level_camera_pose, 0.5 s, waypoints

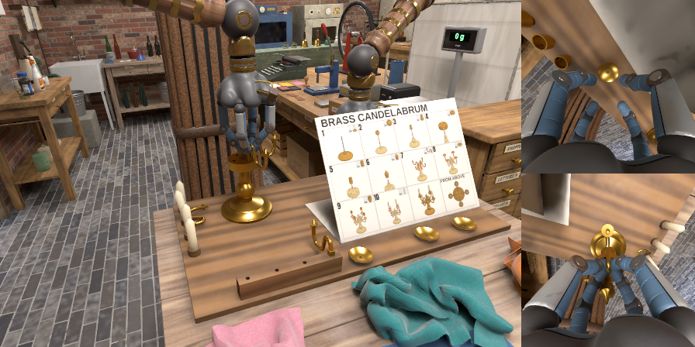R -41 299 764, 1 100 1, -98 1 19, 6, tips 0 -12 177, 12 1 176, 4 14 176, -12 -3 177. L 266 415 931, 0 100 0, 44 0 -90, 64, tips 0 41 179, 42 0 179, 0 -42 179, -41 0 179. Base. Camera 515, -2 44 90, 100 4 0
R490575441501600501402501519006t500500500i500500500m500500500r500500500 L566604483500600500544500410064t500500500i500500500m500500500r500500500 B500500500

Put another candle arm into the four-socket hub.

R490575441501600501402501519000t500507495i492499495m496489494r511503494 Li501500499
